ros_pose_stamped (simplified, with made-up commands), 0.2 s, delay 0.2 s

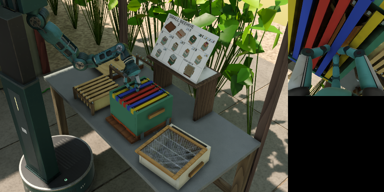R 310 -492 208, -7 -22 -97, 21 95 -23, 19, tips 0 -27 153, 12 7 149, -12 7 149. Base. Camera -912 -1509 1360, 63 49 -61, 62 -79 1
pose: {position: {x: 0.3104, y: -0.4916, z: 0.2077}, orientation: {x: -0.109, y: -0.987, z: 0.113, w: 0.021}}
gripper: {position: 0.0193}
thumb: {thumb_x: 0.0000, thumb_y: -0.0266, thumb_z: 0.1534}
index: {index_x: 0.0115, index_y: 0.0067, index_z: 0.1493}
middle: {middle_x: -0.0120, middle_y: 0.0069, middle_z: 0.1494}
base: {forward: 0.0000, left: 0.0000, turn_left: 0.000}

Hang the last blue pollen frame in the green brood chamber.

pose: {position: {x: 0.3093, y: -0.4920, z: 0.2219}, orientation: {x: -0.109, y: -0.987, z: 0.113, w: 0.021}}
gripper: {position: 0.0328}
thumb: {thumb_x: 0.0000, thumb_y: -0.0247, thumb_z: 0.1524}
index: {index_x: 0.0224, index_y: 0.0127, index_z: 0.1521}
middle: {middle_x: -0.0217, middle_y: 0.0129, middle_z: 0.1520}
